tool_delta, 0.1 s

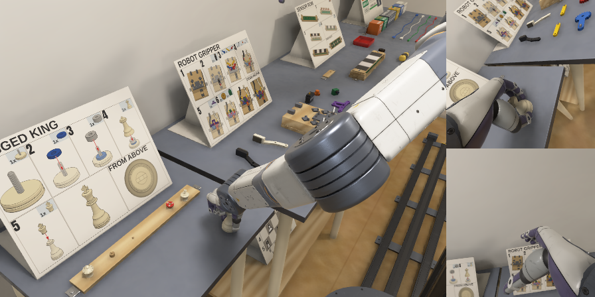R 130 227 1084, -68 66 -32, -53 -15 83, 96, tips 15 -12 123, 21 106 124, 4 106 125, -13 107 122, -28 104 102. L 40 697 687, 0 100 1, 24 1 -97, 29, tips 23 -27 123, 25 -72 125, 5 -69 124, -10 -42 56, -22 -42 51. Camera 719, 2 57 82, 100 -3 0

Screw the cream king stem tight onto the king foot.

R500500500 L500500500500500500515t495509501i499494500m501491501r500502506l501502505
